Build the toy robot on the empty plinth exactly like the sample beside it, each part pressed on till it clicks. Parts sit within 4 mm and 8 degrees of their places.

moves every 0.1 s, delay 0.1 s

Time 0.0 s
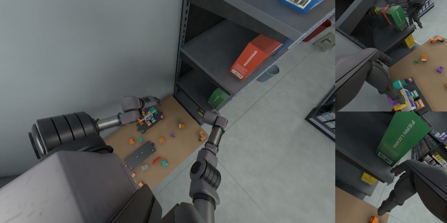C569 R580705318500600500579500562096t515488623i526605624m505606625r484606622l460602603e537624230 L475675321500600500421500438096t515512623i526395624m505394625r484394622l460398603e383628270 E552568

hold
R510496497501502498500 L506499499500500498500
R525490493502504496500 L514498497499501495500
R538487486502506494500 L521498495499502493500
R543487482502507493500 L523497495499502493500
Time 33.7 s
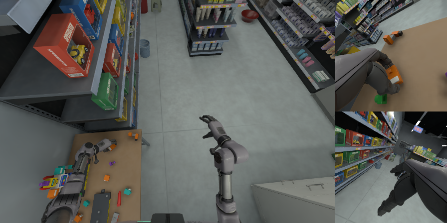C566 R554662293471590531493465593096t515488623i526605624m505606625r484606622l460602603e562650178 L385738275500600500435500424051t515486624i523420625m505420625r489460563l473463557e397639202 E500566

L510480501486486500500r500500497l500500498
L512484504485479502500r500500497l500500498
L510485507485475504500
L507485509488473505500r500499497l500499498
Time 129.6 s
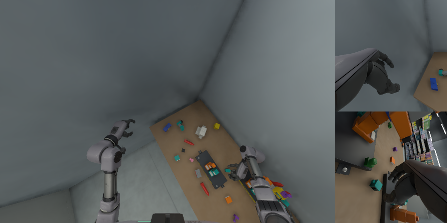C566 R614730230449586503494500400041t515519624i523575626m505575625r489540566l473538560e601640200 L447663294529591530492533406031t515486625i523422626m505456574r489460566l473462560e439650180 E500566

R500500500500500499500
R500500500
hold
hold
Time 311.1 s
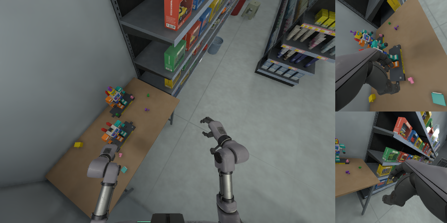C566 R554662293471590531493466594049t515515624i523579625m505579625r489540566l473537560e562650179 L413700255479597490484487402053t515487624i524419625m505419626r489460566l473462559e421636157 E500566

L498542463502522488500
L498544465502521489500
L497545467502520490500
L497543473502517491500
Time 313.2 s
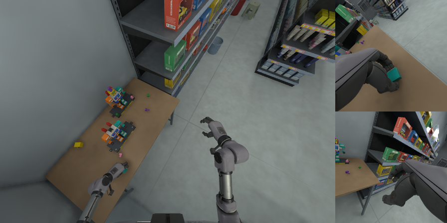C566 R554662293471590531493466594049t515515624i523579625m505579625r489540566l473537560e562650179 L416741232500600500440500420040t515481625i523426625m505426625r489460566l473462559e410634160 E500566

Lt500496500i499505500m500505500
Lt500495500i499505500m500505500
Lt500494500i499506500m500506500
Lt500497500i500501500m500501500
L500500500t500491498i500503499m500502499r500500499
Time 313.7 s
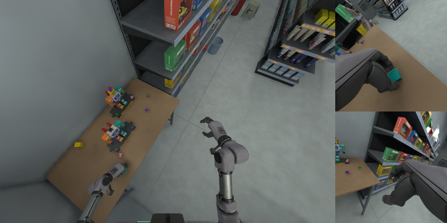C566 R554662293471590531493466594049t515515624i523579625m505579625r489540566l473537560e562650179 L416741232500600500440500420034t515480625i522431626m505431626r489460566l473462559e410634160 E500566

L501491500t501485497i500505499m500504498r500500497l500500497
L502478502501502500500t501483496i499507498m500507497
L508465506500507500500t501485497i499508498m500508497r500500497
L516459511500512500500t501484496i499510497m500509497r500500497l500500498
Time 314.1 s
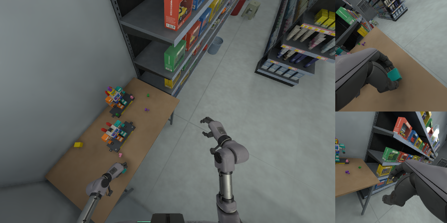C566 R554662293471590531493466594049t515515624i523579625m505579625r489540566l473537560e562650179 L417733233499600500437500422032t515478625i522431626m505431625r489460563l473462556e408630157 E500566

L524456517500516500500i499509498l500500498
L526457518500518500500r500500497l500500498
L526457519500519499500
L526458519500519499500r500499497l500499498
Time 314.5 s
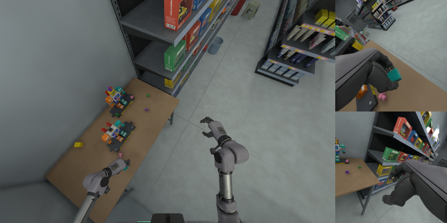C566 R554662293471590531493466594049t515515624i523579625m505579625r489540566l473537560e562650179 L428715240499600500420500440032t514478624i522431625m505431625r489459560l473462554e405628157 E500566

L528457520500520499500
L528458519500519500500
L527458519499519500500t502484497r500499498l500499498
L527458519499519500500
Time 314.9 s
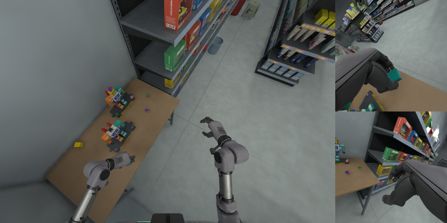C566 R554662293471590531493465594049t515515624i523579625m505579625r489540566l473537560e562650178 L438699247499600501408500461032t514478624i522431625m505431625r488459558l473461553e406632161 E500566

L527458520500519499500
L528457520500519499500
L528458519499520499500
L526461518499518500500
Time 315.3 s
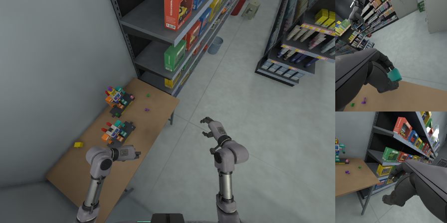C566 R554662293471590531493465594049t515515624i523579625m505579625r489540566l473537560e562650179 L450680256500600501400500491032t515478625i522431625m505431625r488458556l472460551e422647178 E500566

L516475512499511500500
hold
L500500500499501499500
hold
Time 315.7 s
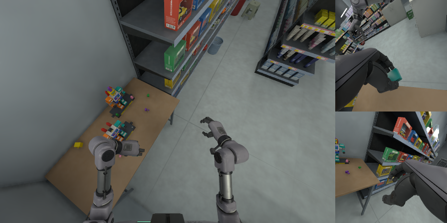C566 R554662293471590531493466594049t515515624i523579625m505579625r489540566l473537560e562650179 L454673259500600500400500501032t515478625i522431625m505431625r488458556l472460551e431651187 E500566

hold
L501500500
B501505496
B502514489
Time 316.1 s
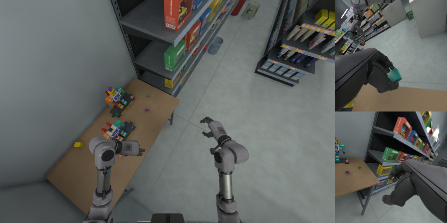C566 R554662293471590531493466594049t515515624i523579625m505579625r489540566l473537560e562650179 L454673259500600500400500501032t515478625i522431625m505431625r488458556l472460551e430651187 E500566

B504525481
B505535473
B507545466
B509552460
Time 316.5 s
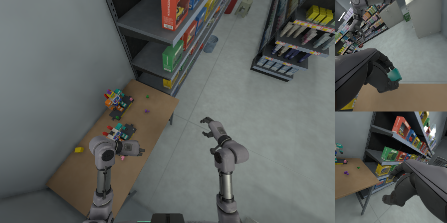C566 R554662293471590531493466594049t515515624i523579625m505579625r489540566l473537560e562650179 L455673259500600500400500501032t515478625i522431625m505431625r488458556l472460551e431651187 E500566

B510558455
B511563451
B512567449
B513569446
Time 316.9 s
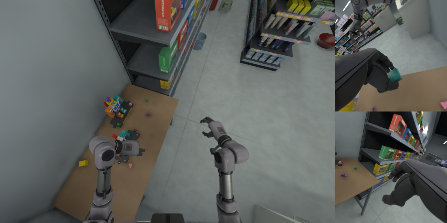C566 R554662293471590531493466594049t515515624i523579625m505579625r489540566l473537560e562650179 L455673259500600500400500501032t515478625i522431625m505431625r488458556l472460551e431651187 E500566

B513569446
B513567447
Lt503483496r500499500l500499500 B514567448
B513562452
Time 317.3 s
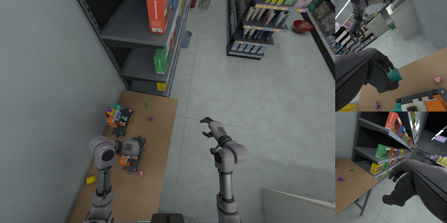C566 R554662293471590531493466594049t515515624i523579625m505579625r489540566l473537560e563650178 L454673259500600500400500501032t515478625i522431625m505431625r488457556l472460551e431651187 E500566

B510556457
B508548462
B506540468
B505532475
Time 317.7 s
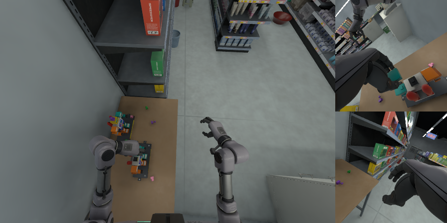C566 R554662293471590531493466594049t515515624i523579625m505579625r489540566l473537560e565650179 L454673259500600500400500501032t516478625i522431625m505431625r488457556l472460551e433651186 E500566

B503522483
B502511492
hold
Lt500484496m500507498
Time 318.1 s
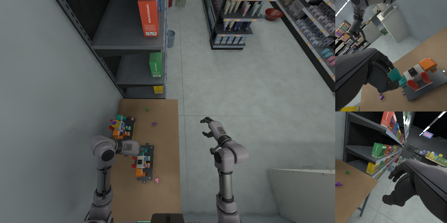C566 R554662293471590531493465594049t515515624i523579625m505579625r489540566l473537560e562650178 L454673259500600500400500501032t516478625i522431625m505431625r488457556l472460551e430651187 E500566

hold
hold
hold
hold
L505517502
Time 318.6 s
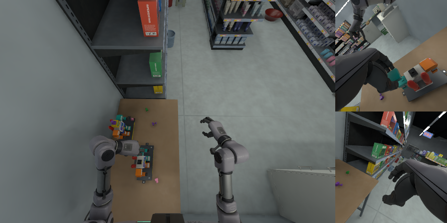C566 R554662293471590531493466594049t515515624i523579625m505579625r489540566l473537560e562650179 L454673259500600500400500501032t515478624i522431625m505431625r488457556l472460551e430651187 E500566

L510533503500501500500
L511535502
L505525501
L500516501
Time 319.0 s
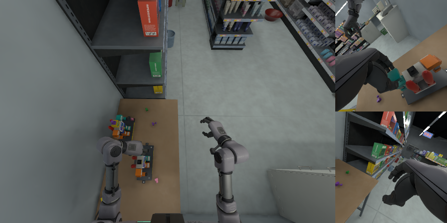C566 R554662293471591531493466594049t515515624i523579625m505579625r489540566l473537560e562650179 L458685260501600500400501502032t515478624i522431625m505431625r488457556l472460551e441652186 E500566

L500510500
hold
L500501500
hold
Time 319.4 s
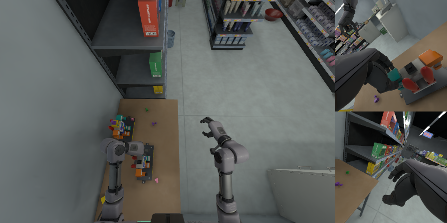C566 R554662293471590531493466594049t515515624i523579625m505579625r489540566l473537560e562650179 L458688260500600500400500502032t515478624i522431625m505431625r488457556l472460551e442652185 E500566

Lt503484497
hold
hold
hold
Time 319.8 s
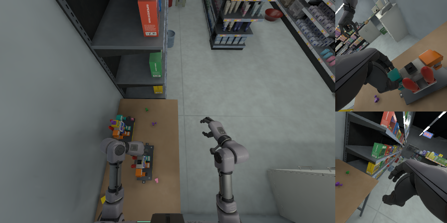C566 R554662293471590531493466594049t515515624i523579625m505579625r489540566l473537560e562650179 L458688260500600500400500502032t516478624i522431625m505431625r488457556l472460551e442652186 E500566

hold
hold
L499502502498501500500
L498503504497503500500t500484497
L499503504
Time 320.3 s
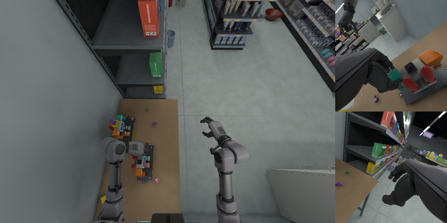C566 R554662293471590531493466594049t515515624i523579625m505579625r489540566l473537560e562650179 L457689260500600498400500504032t516478625i522431625m505431625r488457556l472460551e442652188 E500566

L500503501
L501504499
L500504500
L500504501
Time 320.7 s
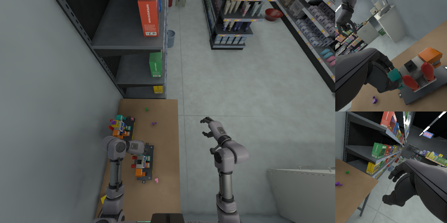C566 R554662293471590531493466594049t515515624i523579625m505579625r489540566l473537560e562650179 L457690261500600497400500505032t515478625i522431625m505431625r488457556l472460551e442652188 E500566

L500503500
L500503500
hold
hold
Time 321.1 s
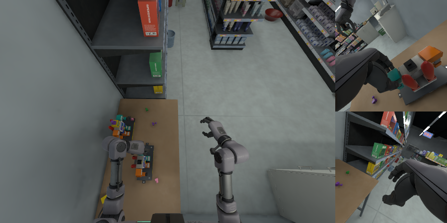C566 R554662293471590531493466594049t515515624i523579625m505579625r489540566l473537560e562650179 L457692261500600497400500505032t515478625i522431625m505431625r488457556l472460551e442652188 E500566

hold
hold
Lt502483496
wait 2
Lt501492499i500504499m500504499
Lt499500500i500501500m500501500
Lt500501500i500499500m500499500
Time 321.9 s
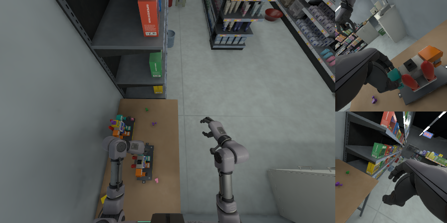C566 R554662293471590531493466594049t515515624i523579625m505579625r489540566l473537560e562650179 L457692261500600497400500505033t515479625i522431626m505431626r488457556l472460551e442652188 E500566

hold
Lt500500499i500499500m500499500
L500501500t500501500i500499500m500499500
Lt500505500i501495500m500495500
Li501494500m500494500r500502504l500502504
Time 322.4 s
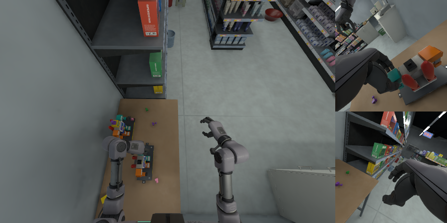C566 R554662293471590531493466594049t515515624i523579625m505579625r489540566l473537560e562650179 L457692261500600497400500505036t515481624i523429626m505429626r488457556l472460551e442652188 E500566

Lt500502500r500503507l501503505
Lt500499500r500503507l501502506
L496495499t501500500i500498500m500498500r500501505l500501504
L488486498t500501500i500498500r500500503l500500503
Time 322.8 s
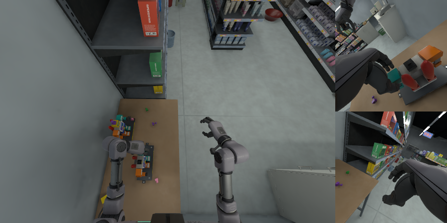C566 R554662293471590531493466594049t515515624i523579625m505579625r489540566l473537560e562650179 L457692261500600497400501505045t515484625i523423626m505423626r489460563l473462557e441652188 E500566

L481483497r500500502l500500502
L477488497
L481494497
hold
